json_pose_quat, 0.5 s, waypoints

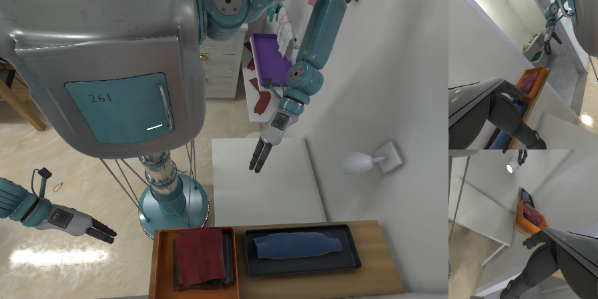R 303 -161 399, 5 7 -100, 53 84 9, 96, tips 15 -11 123, 21 102 125, 4 104 125. L 228 324 518, 13 -12 -98, -73 66 -18, 96, tips 15 10 124, 21 -104 125, 4 -104 125. Base. Camera 506 102 1079, -48 19 -86, 24 97 8
{"right": {"position": [0.303, -0.161, 0.399], "rotation": [0.013, 0.277, 0.960, 0.043], "gripper": 0.096, "thumb": [0.015, -0.011, 0.123], "index": [0.021, 0.102, 0.125], "middle": [0.004, 0.104, 0.125]}, "left": {"position": [0.228, 0.324, 0.518], "rotation": [0.037, -0.402, 0.911, -0.080], "gripper": 0.096, "thumb": [0.015, 0.010, 0.124], "index": [0.021, -0.104, 0.125], "middle": [0.004, -0.104, 0.125]}, "base": [0.000, 0.000, 0.000]}

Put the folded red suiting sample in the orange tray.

{"done": true}
